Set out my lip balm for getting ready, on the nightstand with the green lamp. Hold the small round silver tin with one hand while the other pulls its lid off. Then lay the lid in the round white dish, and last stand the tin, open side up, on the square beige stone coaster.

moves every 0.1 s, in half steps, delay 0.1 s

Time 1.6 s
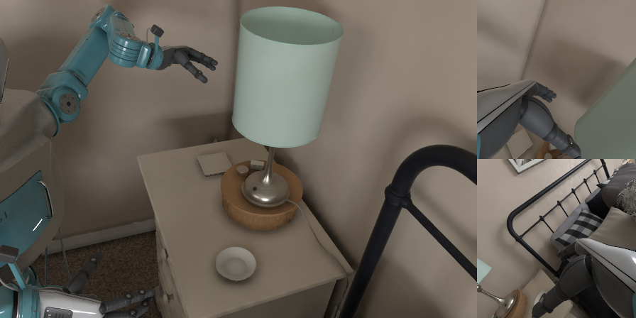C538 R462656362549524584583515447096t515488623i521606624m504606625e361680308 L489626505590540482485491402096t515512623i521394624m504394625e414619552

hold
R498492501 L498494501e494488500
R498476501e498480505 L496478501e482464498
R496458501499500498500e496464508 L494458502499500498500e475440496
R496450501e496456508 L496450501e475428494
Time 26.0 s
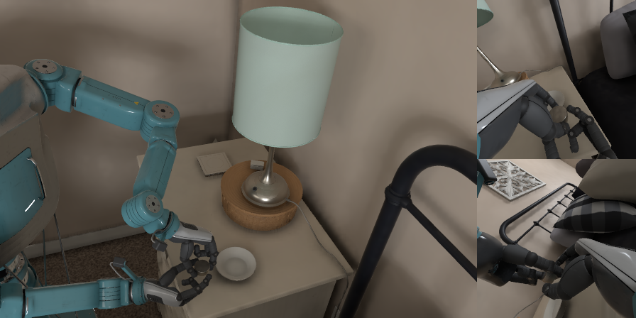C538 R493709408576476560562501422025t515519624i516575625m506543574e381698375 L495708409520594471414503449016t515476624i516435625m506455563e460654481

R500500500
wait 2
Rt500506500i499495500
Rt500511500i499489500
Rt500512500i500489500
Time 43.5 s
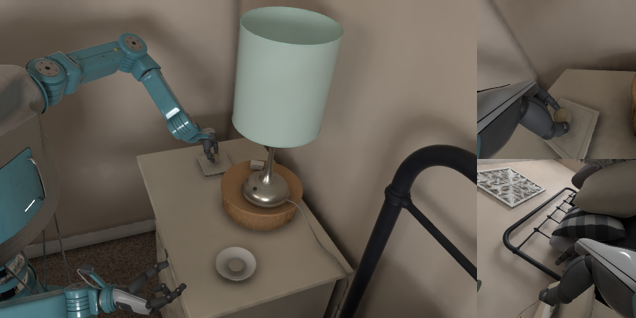C538 R478706400576476560562501422040t515509624i515584625m506544575e363705365 L496721535533594496479503402016t516475624i516432625m506455562e426640552

L500510500
hold
hold
L500502500t501493499i501506499
Lt500499500i500501500
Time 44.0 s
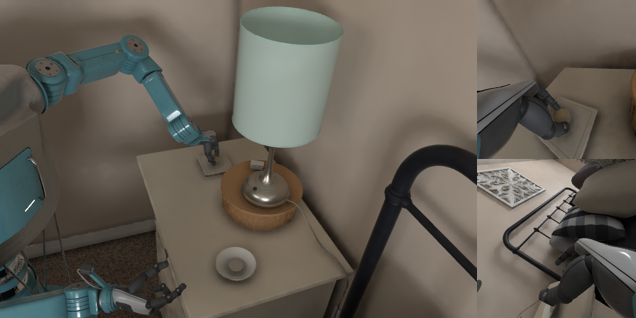C538 R478706400576476560562501422040t515509624i515584625m506544575e363705365 L496722535533594496479503402016t516475624i516432625m506455562e427641552

L500502500t500501500i500499500
Lt500501500i500498500
Lt500502500i500498500
L500498500t500503500i500497500
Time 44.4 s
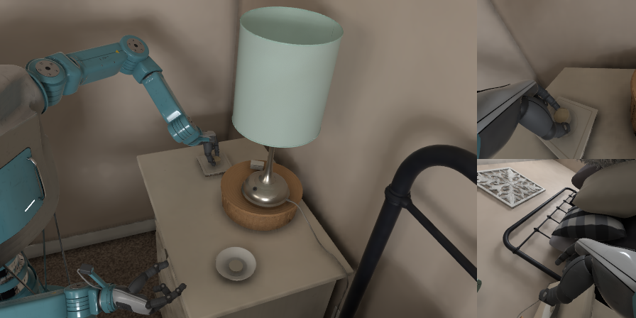C538 R478706400576476560562501422040t515509624i515584625m506544575e363705365 L496722535533594496479503402019t516477624i516430625m506455562e427641552

L500488500t500510500i500491500m500501504
L500472500t500511500i500490500m500502507
L496454501i499492500m500501508
L492440501m500501507
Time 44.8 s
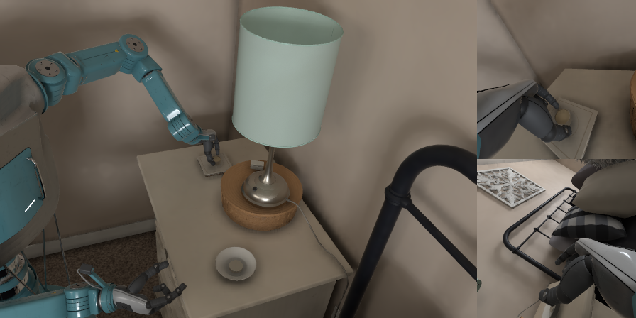C538 R478706400576476560562501422040t515509624i515584625m506544575e363705365 L496718535533594496479503402032t516486624i516421625m507456567e425639553

L485430501i499498501m500500505
L482428502
L482434504i500499500m500500502
L484444502
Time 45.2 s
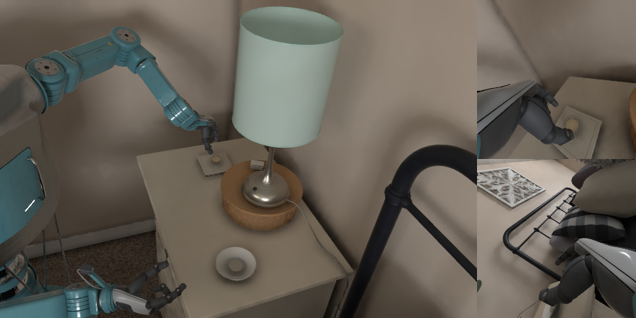C538 R478706400576476560562501422040t515509624i515584625m506544575e363705365 L493704536533594496479503402036t516489624i515418626m506456573e418635557

Re499500498 L487458500e476496511
L490470502
L496484501
hold
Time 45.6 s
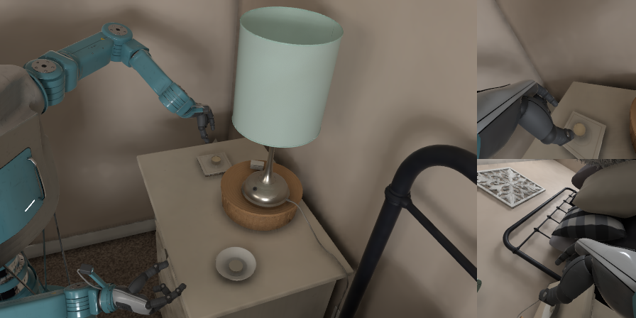C538 R478706400576476560562500422040t515509624i515584625m506544575e363705364 L490696536533594496479503402037t516489624i515418625m506457574e414634558

L500500500
hold
hold
hold
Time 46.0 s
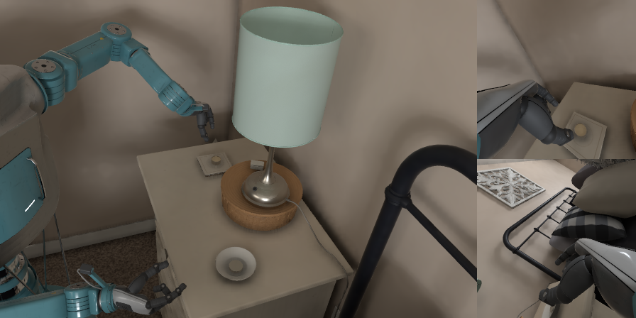C538 R478706400576476560562500422040t515509624i515584625m506544575e363705365 L490696536533594496479503402037t516489624i515418625m506457574e414634558

hold
hold
hold
hold
